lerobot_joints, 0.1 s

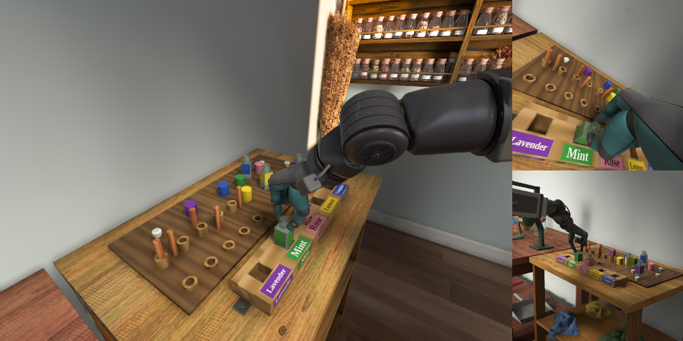R joints -15 78 22 -28 -49 49, 637 106 85, 2 0 -100, 94 -35 2, 0, tips 16 33 121, 16 63 122, 7 33 70, -8 28 64, -17 31 56. Torso joints 684. Camera 498 428 367, 47 -75 -46, -85 -52 -2
{"j1.pos": -15.4, "j2.pos": 78.4, "j3.pos": 21.9, "j4.pos": -27.9, "j5.pos": -49.3, "j6.pos": 48.9, "grip.pos": 0, "thumb_x.pos": 16.3, "thumb_y.pos": 33.0, "thumb_z.pos": 121.2, "index_x.pos": 15.6, "index_y.pos": 63.2, "index_z.pos": 122.4, "middle_x.pos": 6.7, "middle_y.pos": 32.6, "middle_z.pos": 70.1, "ring_x.pos": -7.8, "ring_y.pos": 28.3, "ring_z.pos": 64.2, "little_x.pos": -16.6, "little_y.pos": 30.9, "little_z.pos": 56.2, "t1.pos": 684.0}

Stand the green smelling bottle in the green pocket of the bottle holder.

{"j1.pos": -15.3, "j2.pos": 78.1, "j3.pos": 22.5, "j4.pos": -28.0, "j5.pos": -49.1, "j6.pos": 49.0, "grip.pos": 0, "thumb_x.pos": 17.2, "thumb_y.pos": 44.6, "thumb_z.pos": 117.1, "index_x.pos": 17.3, "index_y.pos": 51.2, "index_z.pos": 119.6, "middle_x.pos": 6.7, "middle_y.pos": 32.2, "middle_z.pos": 70.6, "ring_x.pos": -8.1, "ring_y.pos": 28.4, "ring_z.pos": 62.9, "little_x.pos": -15.9, "little_y.pos": 30.9, "little_z.pos": 56.7, "t1.pos": 684.0}
